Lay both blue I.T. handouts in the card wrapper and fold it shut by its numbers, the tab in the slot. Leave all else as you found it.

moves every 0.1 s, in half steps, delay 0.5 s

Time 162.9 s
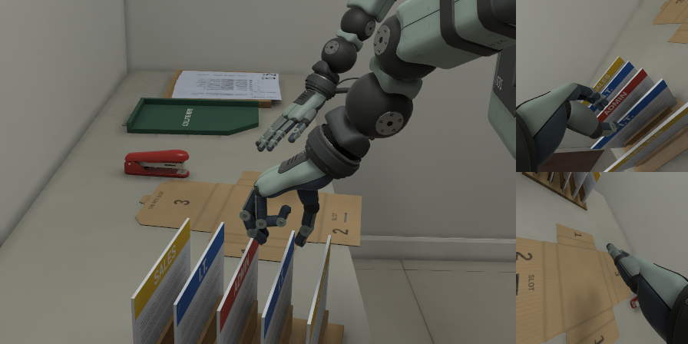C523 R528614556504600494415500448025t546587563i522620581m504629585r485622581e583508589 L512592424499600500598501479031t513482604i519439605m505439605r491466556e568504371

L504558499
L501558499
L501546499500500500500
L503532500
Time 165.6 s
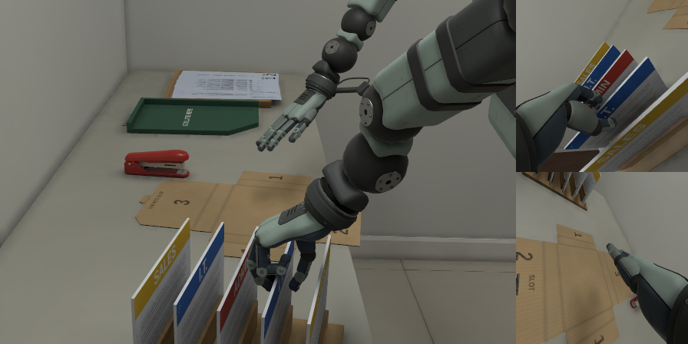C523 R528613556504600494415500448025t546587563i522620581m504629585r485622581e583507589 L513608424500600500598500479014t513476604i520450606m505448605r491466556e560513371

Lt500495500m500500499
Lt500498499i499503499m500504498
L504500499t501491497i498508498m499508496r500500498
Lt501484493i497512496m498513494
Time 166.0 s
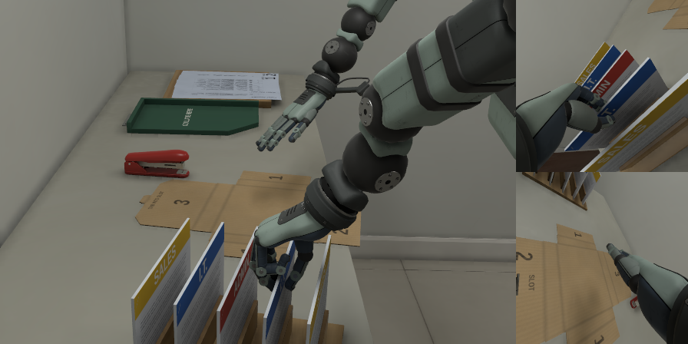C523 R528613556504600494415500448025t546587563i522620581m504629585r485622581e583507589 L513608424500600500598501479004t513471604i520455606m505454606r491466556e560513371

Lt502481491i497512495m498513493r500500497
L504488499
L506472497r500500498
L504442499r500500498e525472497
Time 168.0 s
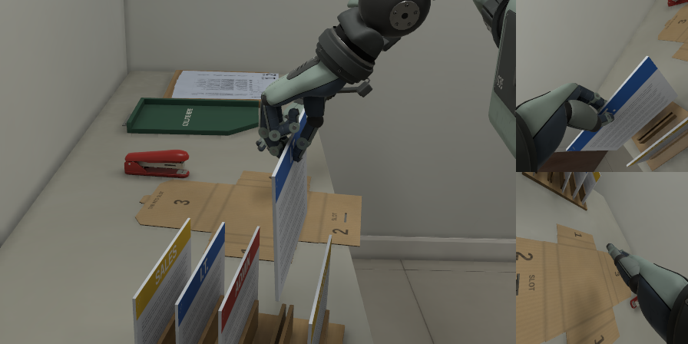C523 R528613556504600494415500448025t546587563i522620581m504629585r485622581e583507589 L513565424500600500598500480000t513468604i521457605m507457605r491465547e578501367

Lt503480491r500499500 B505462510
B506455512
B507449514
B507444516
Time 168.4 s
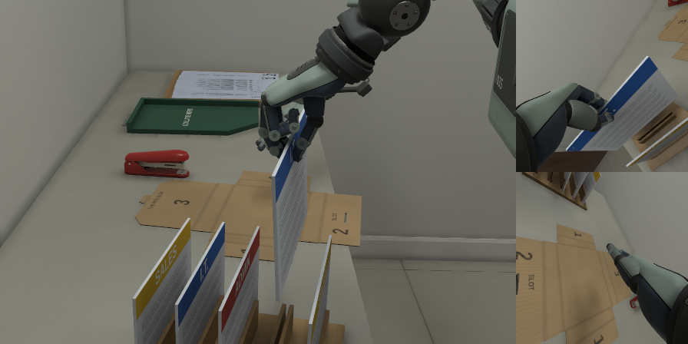C523 R528613556504600494415500447025t546587563i522620581m504629585r485622581e583507590 L514566425500600500598500480000t513468604i521457605m507457605r491465547e579501369

B508440517
B509437518
B509435518
B509434518
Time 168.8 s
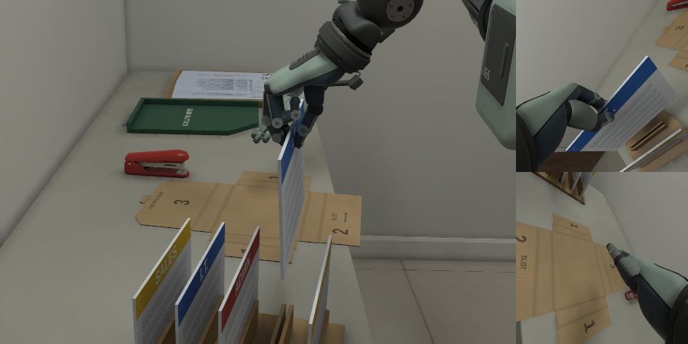C523 R525613570504600494416500445025t546587563i522620581m504629585r485622581e579508605 L515565438500600500598500483000t514468604i521457605m507457605r491464547e581501383

B509435518
B509438517
B508442516
B507447515
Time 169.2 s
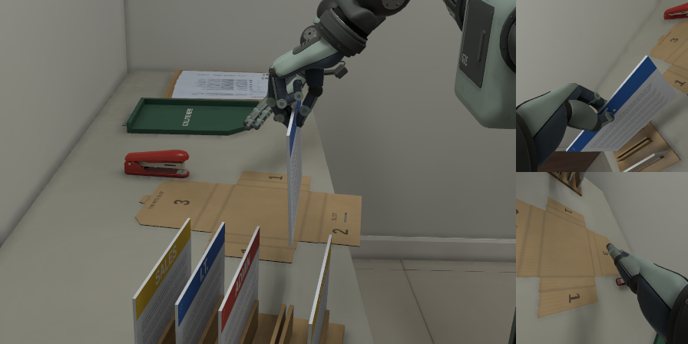C523 R520613587504600494419500441025t546587563i522620581m504629585r485622581e571507628 L516566455500600500599500487000t514468604i521457605m507457605r491464547e586501407

B506453514
B505460511
B504467509
B503476507
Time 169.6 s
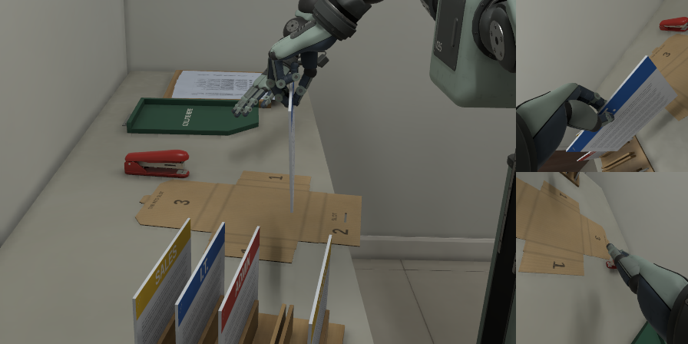C523 R512614614504600494423500437025t546587563i522620581m504629585r485622581e562507653 L516565481500600500600500493000t514468604i521457605m507457605r491464547e588501433

B502485504
L503500494
hold
hold
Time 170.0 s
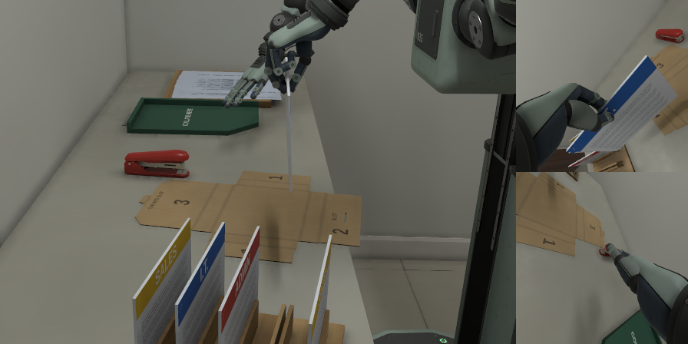C523 R506614630505600494425500433025t546587563i522620581m504629585r485622581e555507672 L515565498500600500600500497000t514468604i521457605m507457605r491464547e590501453

hold
hold
Lt504480491i497508496
hold
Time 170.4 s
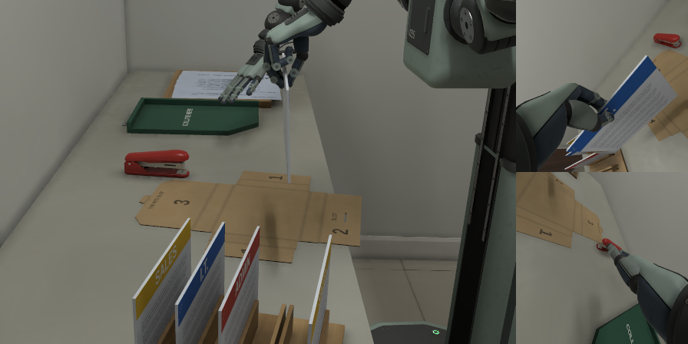C523 R504614636505600495426500432025t546587563i522620581m504629585r485622581e552507678 L515565504500600500600500499000t514468604i521457605m507457605r491464547e590501460

hold
hold
L508508534499504499500e473490513
L514516571497508494500e443480528
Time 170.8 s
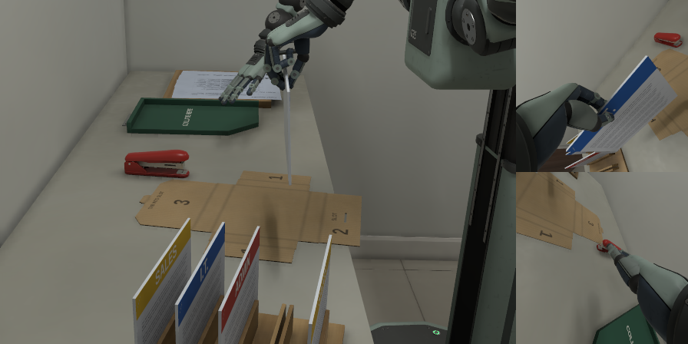C523 R504613635505600495426500432025t546587563i522620581m504629585r485622581e552507678 L515566503500600500600500499000t514468604i521457605m507457605r491464547e590501460

L517524599497510492500e425466552
L518528612497510492500e419452578
L520536616497510492500e415452596
L517544610497512489500
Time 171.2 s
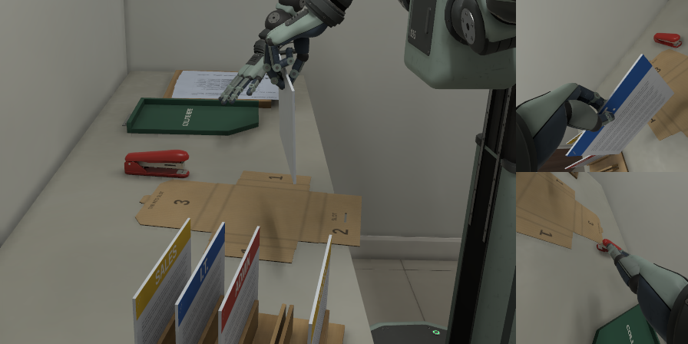C523 R504613635505600495426500432025t546587563i522620581m504629585r485622581e552507678 L515566503500600500600500499000t515468604i521456605m507457605r491464547e590501460

L510564595497510486500e415484607
L500584574497506483500
L490600544497504483500
L482608518499502482500
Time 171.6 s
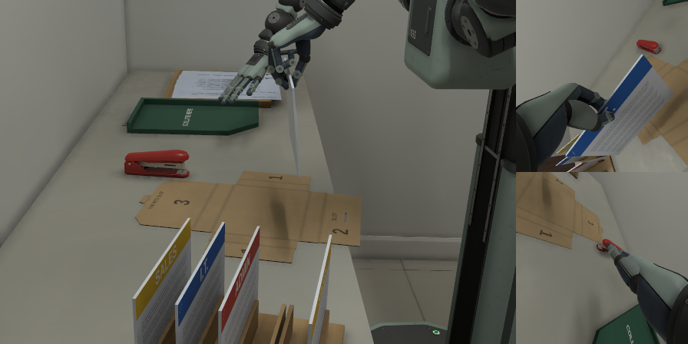C523 R504613635505600495426500432025t546587563i522620581m504629585r485622581e552507678 L518571522505600497600495492000t515467604i521456605m507457605r491464547e575494471

L482592504499502484500
L489566500499500490500
L497532497499500496500
L501508499
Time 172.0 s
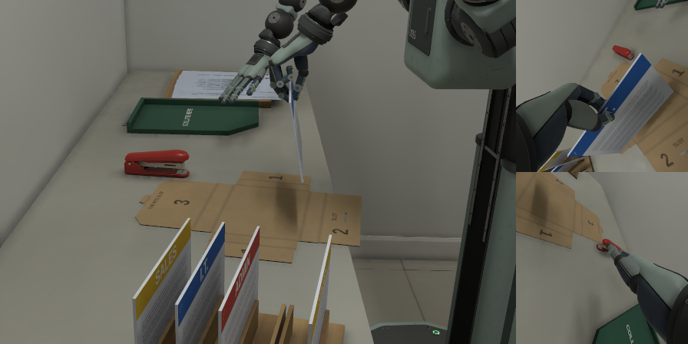C523 R504613635505600495426500432025t546587563i522620581m504629585r485622581e552507678 L520585543515599494598484486000t515467604i521456605m507457605r491464547e556490493

hold
hold
Lt502481491m497512493
hold
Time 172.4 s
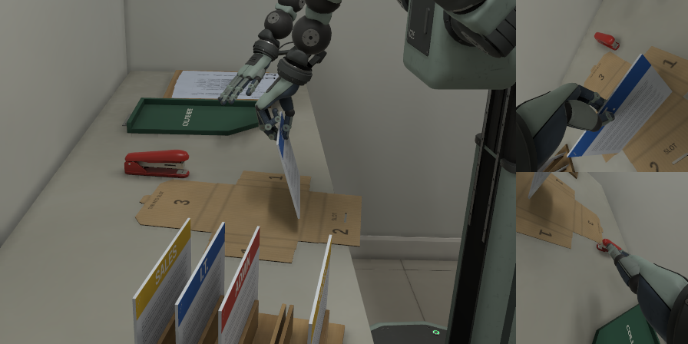C523 R504614635505600495426500432025t546587563i522620581m504629585r485622581e552507678 L516604546526596492595473485000t515467604i521456605m507457605r491464547e543502500

L503498497m498511494
L503498497m500508496
Lt501480492m501506497
hold
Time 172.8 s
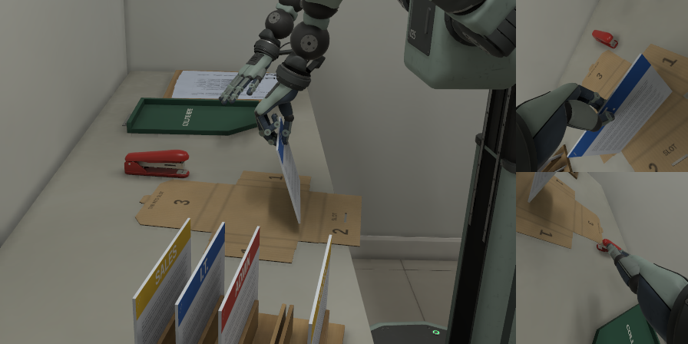C523 R504613635505600495426500432025t546587563i522620581m504629585r485622581e552507678 L517606546527596492595472485000t515467604i521456605m507457605r491464547e542503501

Lt501481492i497510496m500509495
hold
L500502497501506496500
L497512497506516489500m497511494
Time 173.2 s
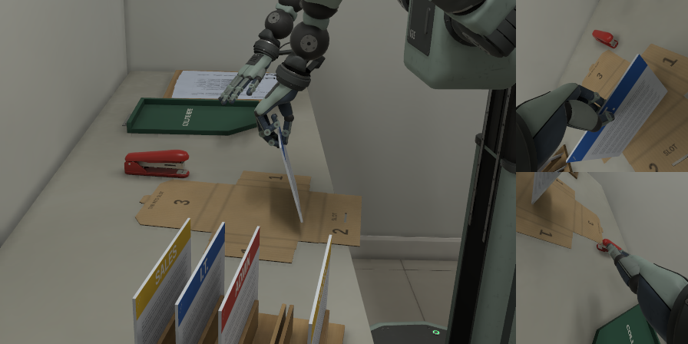C523 R504613635505600495426500432025t546587563i522620581m504629585r485622581e552507678 L516606546527596492595472485000t515468604i521455605m503458605r491464547e542503501

L494522497507520484500
L490528499507518482500
L489528500504514482500t500481492m501506497
L490526501501508487500
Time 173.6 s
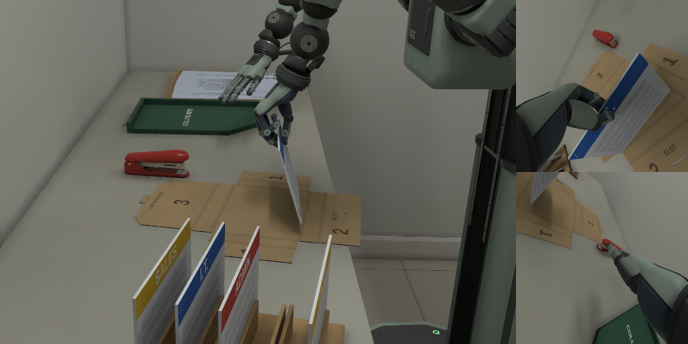C523 R504613635505600495426500432025t546587563i522620581m504629585r485622581e552507678 L516606546527596492595472485000t515467604i521455606m507457606r491464547e542503501

L494518503500502492500
Lm501508496
L501500499
hold
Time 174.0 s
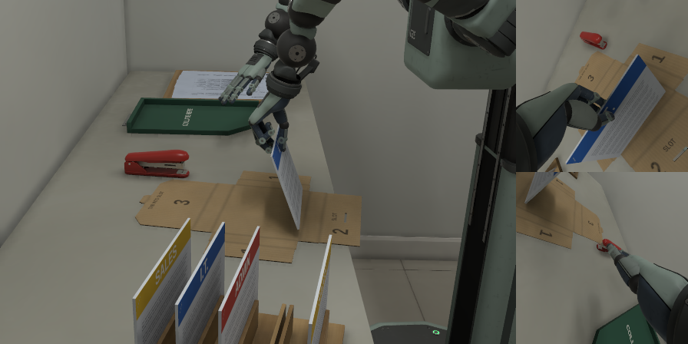C523 R504613635505600495426500432025t546587563i522620581m504629585r485622581e552507678 L515609546534594492590465474000t515467604i521455606m502458605r491464547e541508497

hold
L489508500497500489500t499490496i499506498m500504498
L476516501494500477500t499500500i500501500m499500500
L469520503494500472500t500501500i500499500m500499500
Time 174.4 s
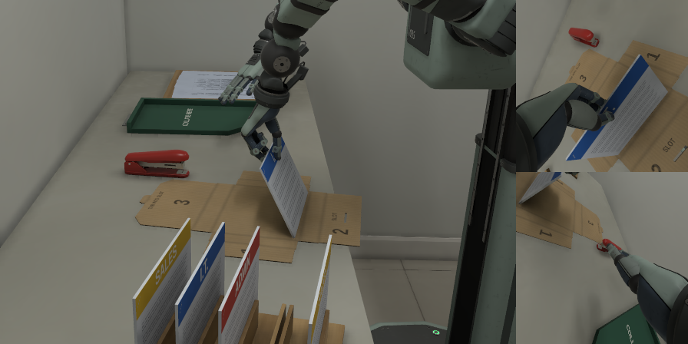C523 R504614635505600495426500432025t546587563i522620581m504629585r485622581e552507678 L513614547543590492585457469000t514467604i520455606m504457606r491464547e538511498

L467522504496500470500
L465528504499500482500t500500499i499499500m500499500
L462534504t500501500i500499500m500499500
L462538504t500505500i500495500m499495500
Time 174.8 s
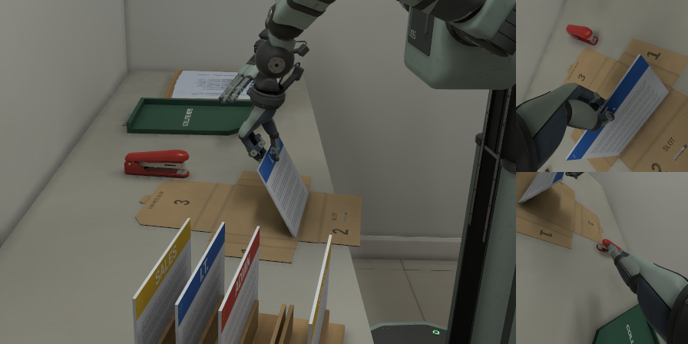C523 R504613635505600495426500432025t546587563i522620581m504629585r485622581e552507678 L512615547548587490582452470000t514468604i521455606m505457606r491464547e537512499

L465542504t499508500i501488499m500490499r500501504
L472544503t499511500i500489499m501488499r500502505
L477542503t499511500i499489499m501488499r500502506
L484536501i499495500r500501504
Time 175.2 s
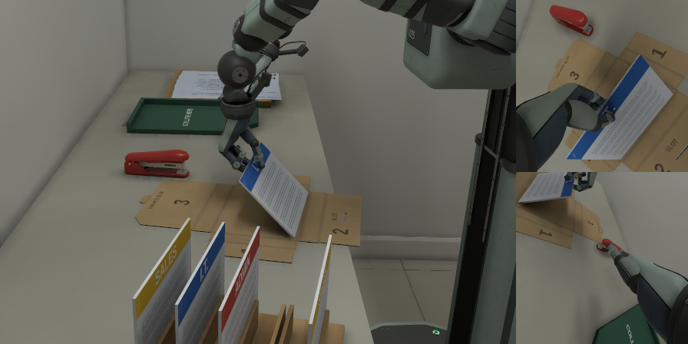C523 R504614635505600495426500432025t546587563i522620581m504629585r485622581e552507678 L505620548561578488573438471003t514469604i521453606m504455606r491464547e532520509

L489530500t499503500i499497500r500501503
L493518499
L492506500i499500500r500500501
L484498501i500501500
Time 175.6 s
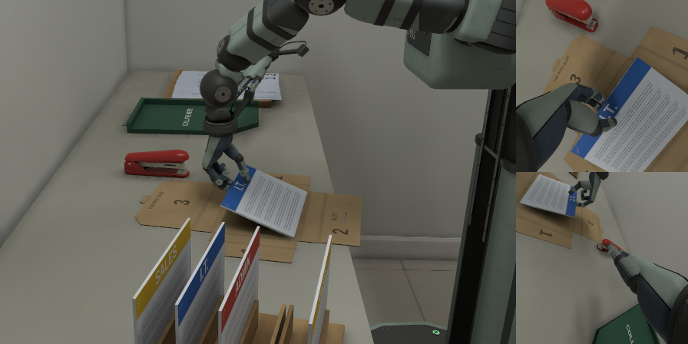C523 R504613635505600495426500432025t546587563i522620581m504629585r485622581e552507678 L497630549562578488573438471023t513478604i521441605m505444605r491465551e529529515

L476490504
L470472504
L469452503i500501500
L479430501
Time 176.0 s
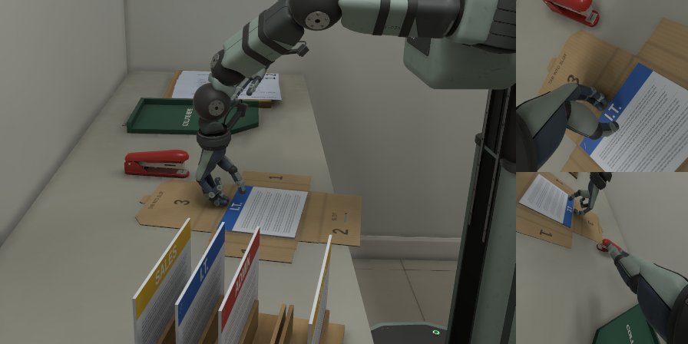C523 R504613635505600495426500432025t546587563i522620581m504629585r485622581e552507678 L494636549562578488573438471033t512483604i520437605m505438605r492467555e528536519

L490420501
L499446499
L501480499
hold
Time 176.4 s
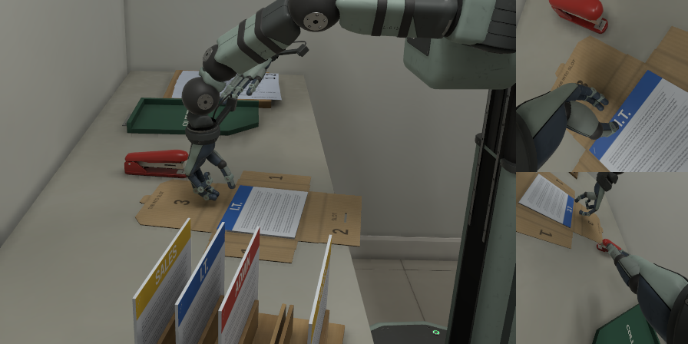C523 R504614635505600495426500432025t546587563i522620581m504629585r485622581e552507678 L488632550561578488573438471033t512483604i520438605m505438605r491466555e528537523

hold
hold
hold
L506498497
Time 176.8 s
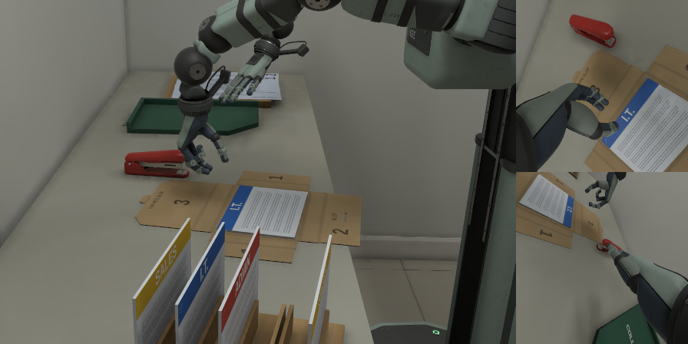C523 R504613635505600495426500432025t546587563i522620581m504629585r485622581e552507678 L485620551561578489573439471032t512483604i520439605m505438605r491466555e529529524

L506500497
L504500499
hold
hold
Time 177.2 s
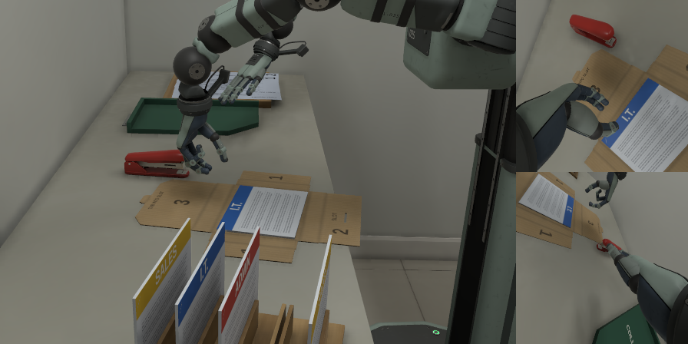C523 R504614635505600495426500432025t546587563i522620581m504629585r485622581e552507678 L485620551561578488573438471032t512483604i520439605m505438605r491466555e529529524

L504462499
L506424497e508456492
L513398496500498508500e517432472
L523392494501496518500
L537406492503490531500
